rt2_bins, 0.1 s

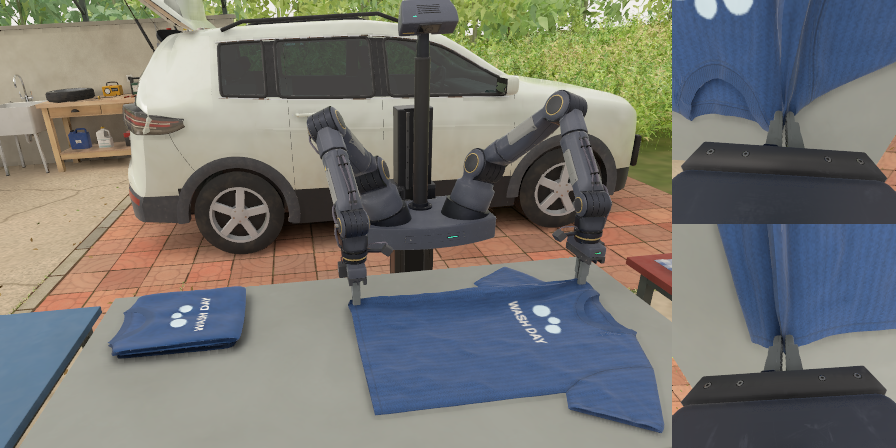R 503 -314 61, 0 0 -100, 100 1 0, 4. L 504 323 61, 0 0 -100, -100 -1 0, 4. Base. Camera 1630 -439 747, -92 7 -38, 9 99 -5

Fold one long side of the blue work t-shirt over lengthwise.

0 127 128 139 128 128 128 255 127 128 139 128 128 128 255 128 128 128
